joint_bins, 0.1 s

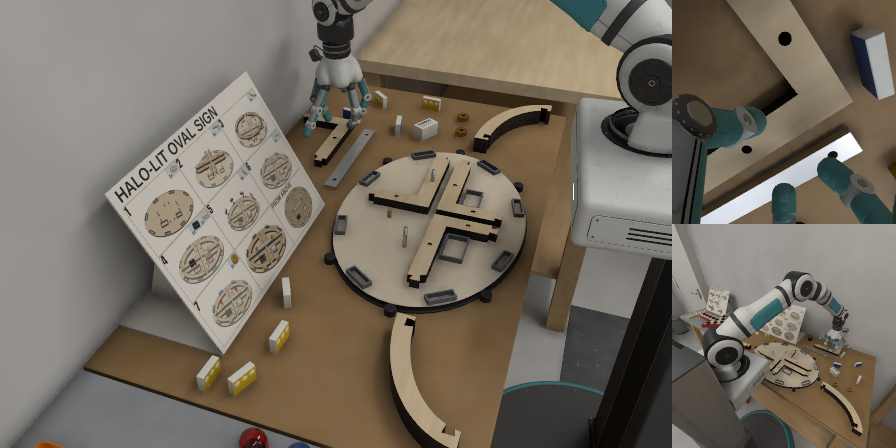R joints 28 59 69 -2 56 160, 636 -310 54, -7 0 -100, -99 10 7, 49, tips 0 -33 147, 113 -36 129, 19 26 147, -19 26 147, -113 -36 129. Torso joints 763. Base. Camera 281 1014 786, 21 -77 -60, -96 -26 -1

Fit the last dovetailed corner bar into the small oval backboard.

124 125 135 129 123 131 79 128 128 128 128 128 128 128 128 128 128 128 128 128 128 128 128 128 128 128
